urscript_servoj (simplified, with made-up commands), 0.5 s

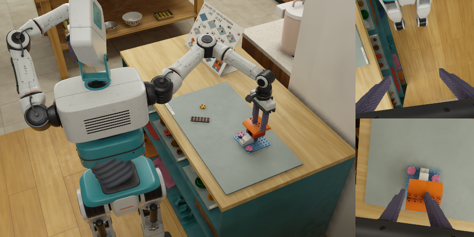R joints 107 52 86 98 81 79 112, -30 -666 933, 0 0 -100, 99 14 0, 51. L joints 128 6 -100 72 -53 97 -116, 440 -6 1171, 0 0 -100, 0 100 0, 128. Torso joints 370. Base. Camera -1179 69 2165, 71 -22 -67, -32 -95 -3
right: servoj([1.8676, 0.9161, 1.5082, 1.7026, 1.4126, 1.3738, 1.9618])
right: rq_move(153)
left: servoj([2.2277, 0.1058, -1.7454, 1.2494, -0.9223, 1.6924, -2.0168])
left: rq_move(0)
set_torso([0.370])
set_base([0.000, 0.000, 0.0000])

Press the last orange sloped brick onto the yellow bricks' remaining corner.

right: servoj([1.8697, 0.8867, 1.4867, 1.7314, 1.4064, 1.3929, 1.9689])
left: servoj([2.2279, 0.1049, -1.7453, 1.2480, -0.9221, 1.6931, -2.0170])
set_base([0.000, 0.000, 0.0001])
